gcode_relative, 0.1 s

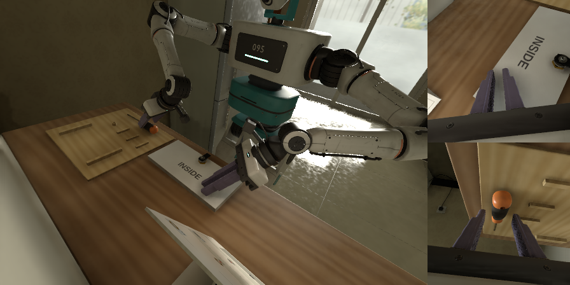R 470 -214 47, 8 -66 -74, 99 12 0, 53. L 502 172 34, 51 -48 -71, -69 -73 0, 16. Base. Camera 773 419 438, -61 -55 -57, -72 68 11

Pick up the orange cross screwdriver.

T1 G91 G1 X-0.1 Y-1.7 Z-4.5
